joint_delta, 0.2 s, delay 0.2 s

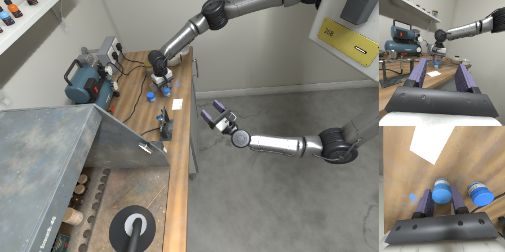R joints 72 37 -94 47 -91 69 82, 647 -409 49, 0 0 -100, 95 32 0, 38. L joints 17 -1 -33 77 129 -38 66, 517 -106 125, 37 -86 34, -92 -39 0, 62. Torso joints 638. Base. Camera 707 407 731, -11 -61 -79, -94 33 -12

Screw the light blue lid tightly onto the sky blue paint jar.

R500500500500500500500518 B500500500
